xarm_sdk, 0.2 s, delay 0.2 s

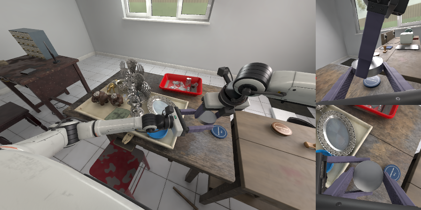R 527 -49 170, 35 14 -93, 37 -93 0, 81. L 524 -47 147, 54 -83 -14, -84 -54 0, 81. Camera 146 31 545, 67 28 -69, 38 -92 0
right.set_servo_cartesian([527.4, -48.9, 170.0, -179.9, -22.0, 21.8])
right.set_gripper_position(537)
left.set_servo_cartesian([524.2, -46.7, 147.0, 178.2, -81.7, -55.2])
left.set_gripper_position(538)

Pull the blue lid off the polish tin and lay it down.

right.set_servo_cartesian([527.1, -48.7, 170.0, -179.9, -22.0, 21.8])
right.set_gripper_position(468)
left.set_servo_cartesian([524.1, -46.6, 147.0, 178.2, -81.8, -55.2])
left.set_gripper_position(718)
